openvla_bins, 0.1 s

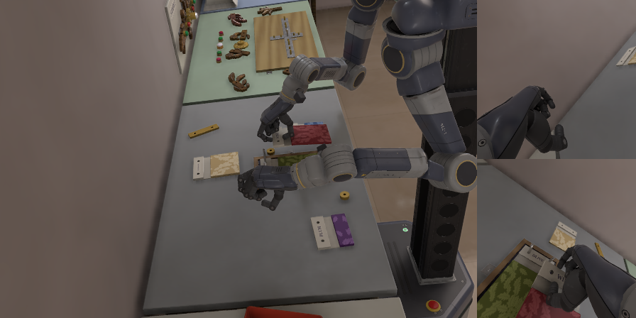R 122 -55 1490, 21 84 50, -98 17 13, 17, tips 17 25 107, 17 68 108, 7 45 63, -10 43 56, -22 42 51. L 35 102 1163, -42 75 52, 88 48 1, 22, tips 16 -21 107, 17 -72 108, 6 -44 74, -10 -40 66, -22 -39 60. Base. Camera 944, -14 -79 -60

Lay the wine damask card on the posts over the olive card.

122 135 123 129 128 127 5 128 128 128 128 128 128 128 128 128 128 128 128 128 128 128 128 128 128 128 128 128 58 128 128 128 128 128 128 128 128 128 128 128 128 128 128 128 128 128 128
